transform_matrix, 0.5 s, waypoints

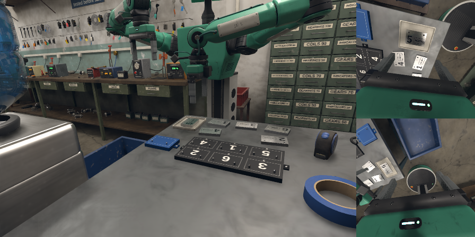R 572 12 268, 0 0 -100, 0 -100 0, 110. L 528 254 117, 0 0 -100, -98 -22 0, 110. Camera 1162 691 289, -72 -62 -32, -64 77 -5
right matrix: 1.000 0.000 -0.002 0.572 0.000 -1.000 -0.002 0.012 -0.002 0.002 -1.000 0.268; gripper: 0.110
left matrix: 0.221 -0.975 -0.003 0.528 -0.975 -0.221 -0.004 0.254 0.003 0.003 -1.000 0.117; gripper: 0.110

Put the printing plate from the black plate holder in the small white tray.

done
